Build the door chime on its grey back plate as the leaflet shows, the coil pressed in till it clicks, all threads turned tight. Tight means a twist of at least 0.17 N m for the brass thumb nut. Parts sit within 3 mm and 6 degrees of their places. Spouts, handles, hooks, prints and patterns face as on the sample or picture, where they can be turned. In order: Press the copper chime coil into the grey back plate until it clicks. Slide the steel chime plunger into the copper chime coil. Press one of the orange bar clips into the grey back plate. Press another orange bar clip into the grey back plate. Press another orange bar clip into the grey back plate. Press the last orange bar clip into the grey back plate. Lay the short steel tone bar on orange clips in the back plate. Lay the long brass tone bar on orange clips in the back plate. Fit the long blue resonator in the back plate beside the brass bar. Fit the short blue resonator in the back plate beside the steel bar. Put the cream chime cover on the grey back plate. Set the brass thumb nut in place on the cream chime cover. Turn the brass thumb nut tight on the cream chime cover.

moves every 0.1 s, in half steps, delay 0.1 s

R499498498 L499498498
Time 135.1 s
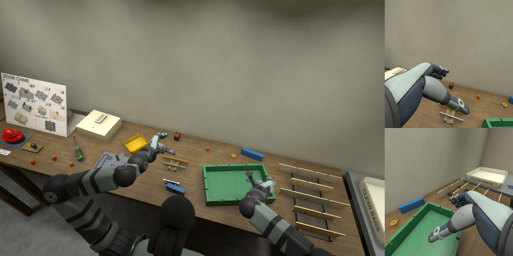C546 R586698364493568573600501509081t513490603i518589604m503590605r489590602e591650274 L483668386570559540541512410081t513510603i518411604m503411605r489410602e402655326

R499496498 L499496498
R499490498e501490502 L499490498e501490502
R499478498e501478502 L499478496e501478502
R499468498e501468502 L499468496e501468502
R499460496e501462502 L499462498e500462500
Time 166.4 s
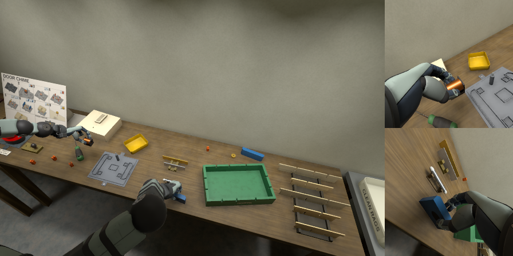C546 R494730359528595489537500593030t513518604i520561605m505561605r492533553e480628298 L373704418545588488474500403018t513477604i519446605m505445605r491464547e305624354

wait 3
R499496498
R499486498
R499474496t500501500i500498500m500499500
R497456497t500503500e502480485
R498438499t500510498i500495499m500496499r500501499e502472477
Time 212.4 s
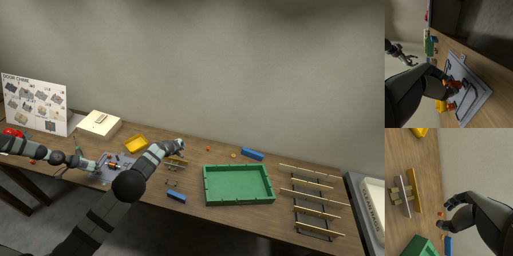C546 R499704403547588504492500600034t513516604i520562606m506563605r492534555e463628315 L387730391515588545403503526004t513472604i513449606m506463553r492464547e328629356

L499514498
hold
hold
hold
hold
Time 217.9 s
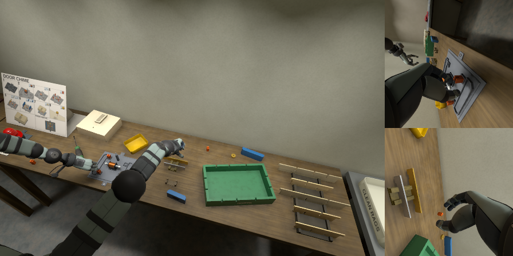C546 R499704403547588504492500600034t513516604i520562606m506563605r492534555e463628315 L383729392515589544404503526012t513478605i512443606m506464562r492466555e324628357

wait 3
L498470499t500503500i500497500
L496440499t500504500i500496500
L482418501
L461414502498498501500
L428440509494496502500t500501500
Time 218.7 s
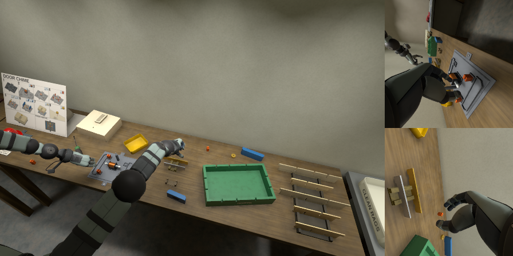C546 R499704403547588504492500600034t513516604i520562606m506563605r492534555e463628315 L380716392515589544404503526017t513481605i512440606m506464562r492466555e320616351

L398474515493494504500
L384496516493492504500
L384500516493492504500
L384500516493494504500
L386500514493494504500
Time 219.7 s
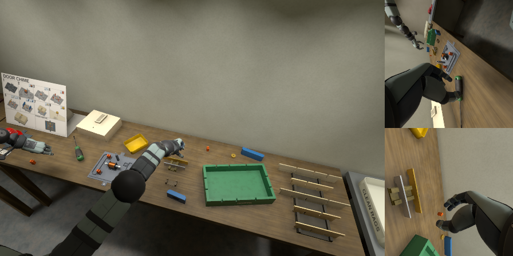C546 R498704403547588504492500600034t513516604i520562606m506563605r492534555e463628315 L323710399506594532401502514018t513482605i512439606m506464562r492466555e288615344

L390502513493492504500
L400510512494494502500
L412524511494494502500
L438540506
L466550503499498502500
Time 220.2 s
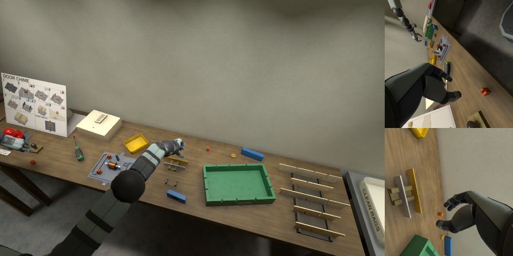C546 R498704403547588504492500600034t513516604i520562606m506563605r492534555e463628315 L299713403503596527400501508018t513482605i512439606m506464562r492466555e279623343

L485550500
L495540497
L499522496
hold
hold
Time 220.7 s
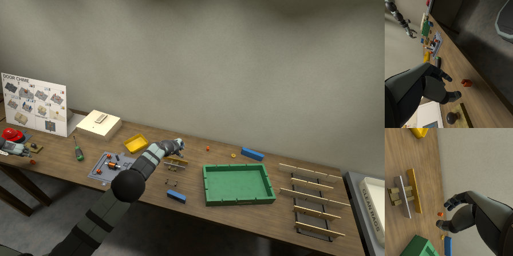C546 R498704403547588504492500600034t513516604i520562606m506563605r492534555e463628315 L293725403502597526400500507018t513482605i512439606m506464562r492466555e277633345

hold
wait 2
L503498497
L505498497
hold
hold
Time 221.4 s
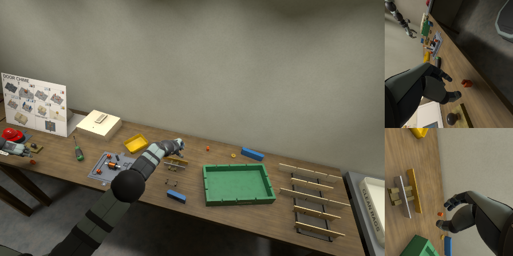C546 R498704403547588504492500600034t513516604i520562606m506563605r492534555e463628315 L294725403502597526400500507018t513482605i512439606m506464562r492466555e277632345

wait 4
R511498480 L505516495t500499500i500501500
R525498460 L508534492500498500500
R538498442 L508538492
R543498430 L507532494t500498500i500503500
R542498431 L503528495t500495500i500506500
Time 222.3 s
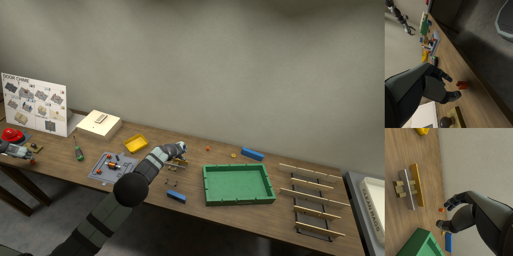C546 R503704396547588504492500600034t513516604i520562606m506563605r492534555e468625310 L295730403502597526400500506017t513481605i513440606m506464562r492466555e277636347

R536498441 L501522496t500495500i500506500
R528498457e525500469 L499514498t500495500i501507500
R519500470 Lt500495500i501507500
R508500483 Lt500495500i501507500
R502498493 Lt500495500i501507500
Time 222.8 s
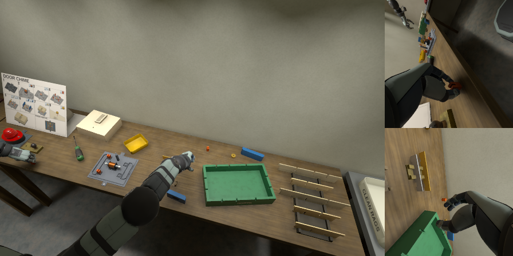C546 R511704383547588504492500600034t513516604i520562606m506563605r492534555e476622299 L295736403501597526400500506007t513475605i513448606m506464562r492466555e278641348

Lt500496499i500505498
Lt500491497i501510496m500500498r500500498
Lt501487495i502513494m500500497
L501496498i502512495r500500497
L501480498t501485496i502513496m500500497
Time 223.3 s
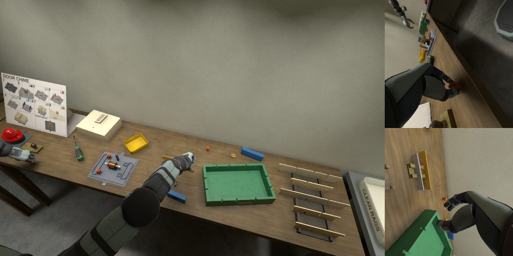C546 R511704382547588504492500600034t513516604i520562606m506563605r492534555e476622299 L295736403501597526400500506004t513474605i513451606m506464561r492466554e278640348

L501462498t501486496m500500497r500500498
L501444496r500500498
L503428495
L513412494500502500500t502487496i503514495m500500497r500500498
L528406488499504498500e508430477
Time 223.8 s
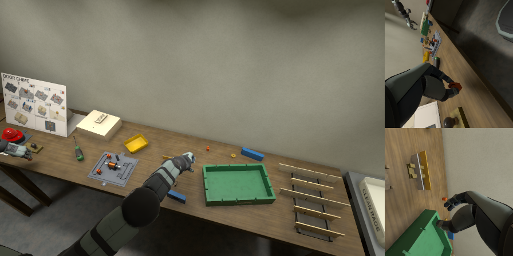C546 R511704382547588504492500600034t513516604i520562606m506563605r492534555e476622299 L296723402502596526400500506004t512473604i513450606m506464557r492466551e278627344

L560432478499508498500r500500498e521438484
L590464466499510498500e536450496
L608484461498512499500m500499499r500499498e547462506
L609490460498512499500
L609488460499512498500
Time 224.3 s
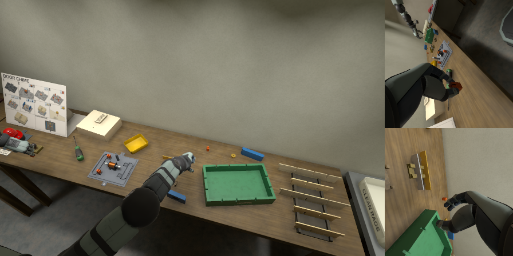C546 R511704382547588504492500600034t513516604i520562606m506563605r492534555e476622299 L313710396505597525401501513004t513473604i515451606m506463554r492466549e285615342

L605482459501512498500
L601478460499512496500t503487496m500499499r500499499
L592478465499510496500
L571482473499508498500
L549486481499506498500
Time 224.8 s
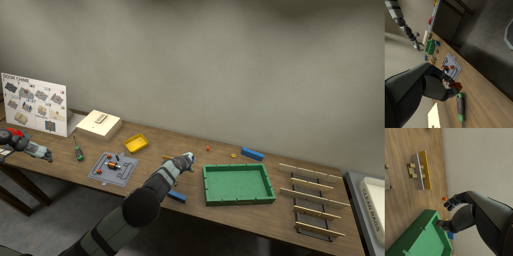C546 R511704382547588504492500600034t513516604i520562606m506563605r492534555e476622299 L340706387509597524403503524005t513474605i515451606m506462553r492464547e298607343

L522492490
L505496497
hold
hold
hold
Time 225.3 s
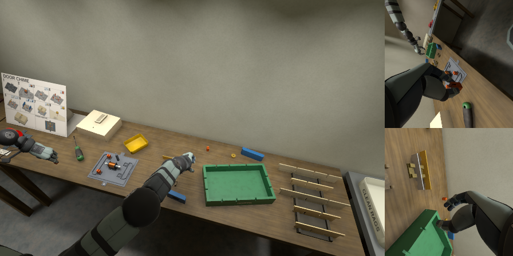C546 R511704382547588504492500600034t513516604i520562606m506563605r492534555e476622299 L347704385510597524404504526005t513474605i515451606m506462553r492464547e301606342

hold
L498500499
L496500499
hold
hold
hold
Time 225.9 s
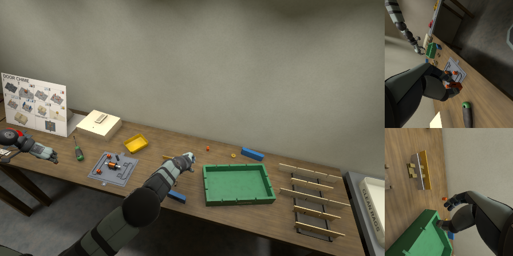C546 R511704382547588504492500600034t513516604i520562606m506563605r492534555e476622299 L347704385510597524404504526005t513474605i515451606m506462553r492464547e301606343

hold
Lt503487496
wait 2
B503498500
B510493500
B521485500
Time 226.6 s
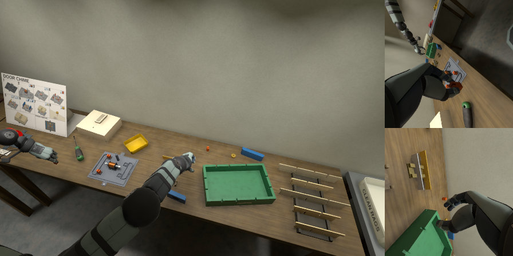C546 R511704382547588504492500600034t513516604i520562606m506563605r492534555e476622299 L347704385510597524404504526005t515474605i515451606m506462553r492464547e301606343

B531478500
B540472501
B545469501
B547467501
B546467500
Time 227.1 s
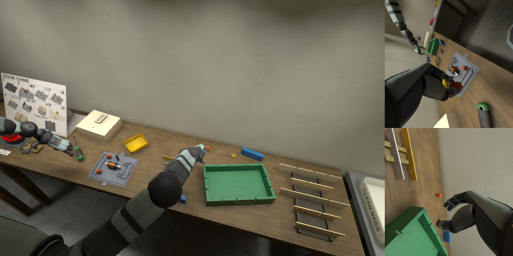C546 R527704397547588504492500600034t513516604i520562606m506563605r492534555e492622313 L363705399510597524403504526005t515474605i515451606m506462553r492464547e317606356

B542470500
B536475500
B528481501
B517488500
hold
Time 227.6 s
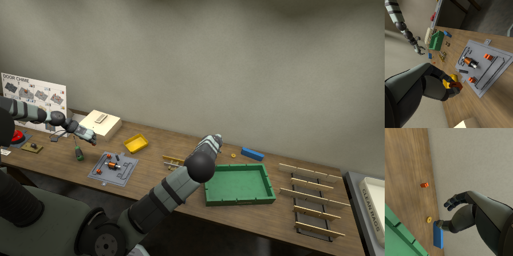C546 R548705413546589504492500600034t513516604i520562606m506563605r492534555e512622329 L383704415510597524403503526005t515474605i515451606m506462553r492464547e336606372

hold
B500500500
Rt500499500i499502500m499499500
Rt500493501i498509501m499490495
Rt500483501i496518501m499477479
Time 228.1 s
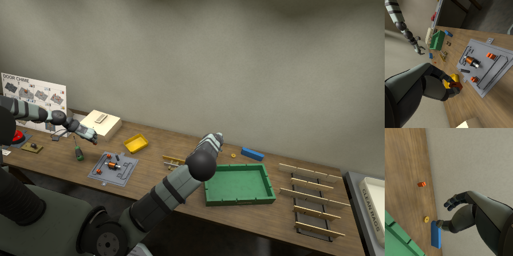C546 R548703413547588504492500600034t513516604i520563606m506563605r492534555e513622330 L383704415510596524403504526005t515474605i515451606m506462553r492464547e338606374

Rt500477500i495523499m500475468
Rt500479498i495518497m501485467
Ri496510497m502495477
Rm500498490
Rm500499495
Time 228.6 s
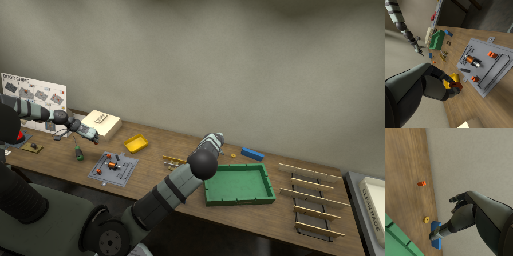C546 R549704414547588504492500600059t512491604i514588604m505537568r492534555e513622331 L384704416510597524403504526005t515474605i515451606m506462553r492464547e338606374

Rt500503501m500500497
R490506511t500508501i500496501
R478514527t500511501i500493501
R467522546t500512500i500490501
R460526558t500511500i500490501
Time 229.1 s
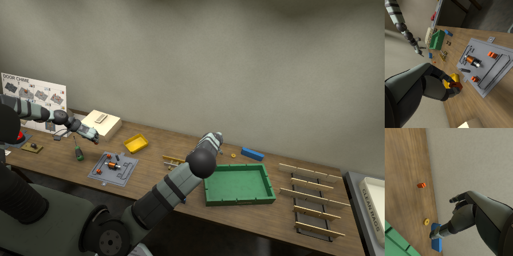C546 R547706417547588504492500600052t512496605i513585605m505537562r492534555e512623334 L384704416510597524403504526005t515474605i515451606m506462553r492464547e338606374

R460520554500498500500t500511500i500490500
R469510539t500512500i500489500
R480502526t500512500i500489500
R484500519t500504500i500489500
R484510519t500501500i500495500
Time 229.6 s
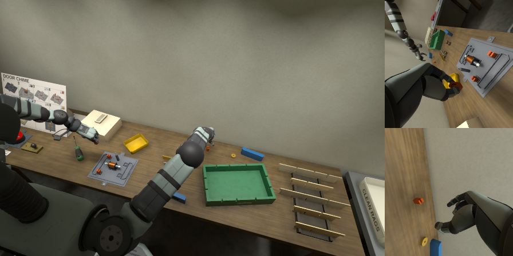C546 R539710430547588504491500600027t512513604i513569605m505537562r492534555e505630344 L384704416510597524403504526005t515474605i515451606m506462553r492464547e338606374

R483528523t500501500i500495500
R487542520t500503500
R492550508t500502500i500497500
R498546499t501507499i501492499m500500498r500500498
R501538496t500501500i500499500m500500501r499500500
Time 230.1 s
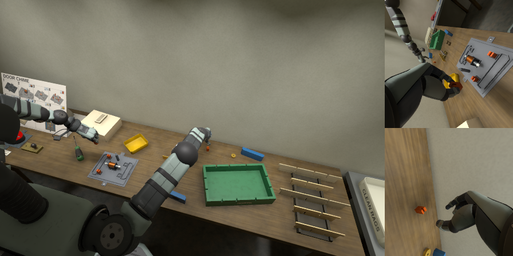C546 R536718435547588504491500600020t513517605i513561605m505537562r492534555e501638350 L384704416510597524403504526005t515474605i515451606m506462553r492464547e338606374

R501524496m500500501r500500501
Ri499504500m500500501r500500501
hold
hold
hold
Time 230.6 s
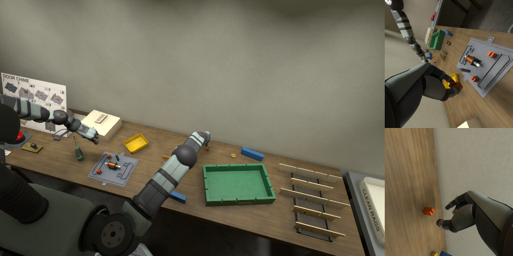C546 R536724435547588504491500600018t513518605i513561605m505537562r492534556e501642351 L384704416510597524403504526005t515474605i515451606m506462553r492464547e338606374

R499498496
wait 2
R497498497
hold
Lt503487496i500514494
hold
R499498496
hold
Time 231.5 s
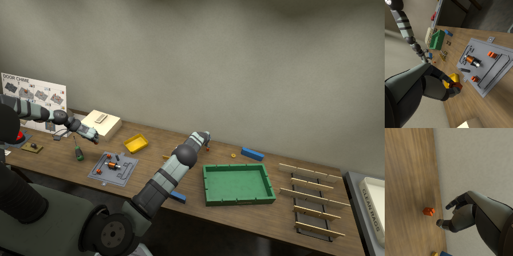C546 R536724435547588504491500600018t513518605i513561605m505537562r492534556e501642351 L384704416510597524403504526005t516474605i513451606m506462553r492464547e338606374

Lt499487496i502513495
hold
hold
R501516498t500501500i500499500 L527508487500498500500
R504534499t500505499i500497500 L558518476501496498500
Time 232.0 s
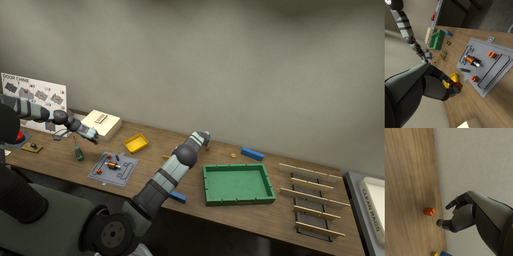C546 R536724435547588504491500600018t513518605i513561605m505537562r492534556e501642351 L384704416510597524403504526005t517474605i513451605m506462553r492464547e338606374

R504540499t500501500i500499500 L584524467501494496500
R503534497t500503500i500498500 L596524462501492496500t498487496
R499528496t501506499i501494499m500500498r500500498 L586516465503494497500
R499522496t500502500i500498500m499500500r501500500 L567506470503496497500
R497512497t500504500i500497500m500500501r500500501 L542502479
